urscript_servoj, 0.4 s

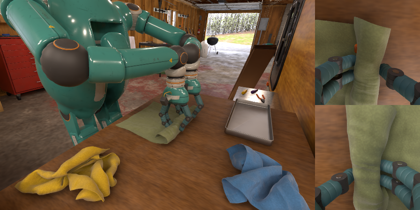R joints 70 30 -66 94 63 -90 -106, 443 -32 826, 8 0 -100, -100 -1 -8, 28, tips 0 -23 146, 12 22 147, -12 22 147. L joints 68 38 -66 99 -116 87 72, 445 82 827, 9 0 -100, 100 1 9, 28, tips 0 23 145, 12 -22 146, -12 -23 146. Torso joints 484. Base. Camera 655 -511 1138, -47 78 -41, 85 53 3
servoj([1.2181, 0.5174, -1.1550, 1.6321, 1.0997, -1.5649, -1.8574]) # right
rq_move(197) # right
set_thumb([0.000, -0.023, 0.146]) # right
set_index([0.012, 0.022, 0.147]) # right
set_middle([-0.012, 0.022, 0.147]) # right
servoj([1.1811, 0.6654, -1.1480, 1.7306, -2.0179, 1.5258, 1.2625]) # left
rq_move(198) # left
set_thumb([0.000, 0.023, 0.145]) # left
set_index([0.012, -0.022, 0.146]) # left
set_middle([-0.012, -0.023, 0.146]) # left
set_torso([0.484])
set_base([0.000, 0.000, 0.0000])

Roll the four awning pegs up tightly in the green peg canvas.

servoj([1.1969, 0.5539, -1.2130, 1.8088, 0.8951, -1.5486, -1.7058]) # right
rq_move(228) # right
set_thumb([0.000, -0.010, 0.142]) # right
set_index([0.012, 0.012, 0.144]) # right
set_middle([-0.012, 0.011, 0.144]) # right
servoj([1.1468, 0.7037, -1.1979, 1.9138, -2.2525, 1.5050, 1.4249]) # left
rq_move(228) # left
set_thumb([0.000, 0.014, 0.143]) # left
set_index([0.012, -0.015, 0.144]) # left
set_middle([-0.012, -0.014, 0.144]) # left
set_base([0.000, 0.000, -0.0001])
